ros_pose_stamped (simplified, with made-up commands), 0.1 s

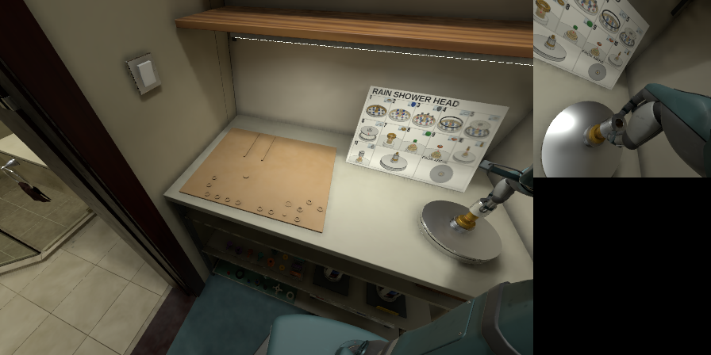R 481 -290 146, 0 0 -100, 81 -59 0, 19, tips 15 22 124, 15 69 125, 6 44 63. Base. Camera 18 192 581, 68 17 -72, 24 -97 0
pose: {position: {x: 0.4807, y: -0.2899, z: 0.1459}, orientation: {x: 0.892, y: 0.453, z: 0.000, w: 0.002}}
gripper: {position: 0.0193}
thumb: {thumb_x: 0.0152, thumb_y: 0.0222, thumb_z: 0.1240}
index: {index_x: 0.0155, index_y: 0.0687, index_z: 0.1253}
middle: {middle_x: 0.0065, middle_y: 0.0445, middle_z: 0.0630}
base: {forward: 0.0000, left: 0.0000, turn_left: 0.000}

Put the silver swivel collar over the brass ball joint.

pose: {position: {x: 0.4808, y: -0.2899, z: 0.1318}, orientation: {x: 0.892, y: 0.453, z: 0.001, w: 0.002}}
gripper: {position: 0.0045}
thumb: {thumb_x: 0.0162, thumb_y: 0.0357, thumb_z: 0.1212}
index: {index_x: 0.0173, index_y: 0.0555, index_z: 0.1222}
middle: {middle_x: 0.0065, middle_y: 0.0446, middle_z: 0.0630}
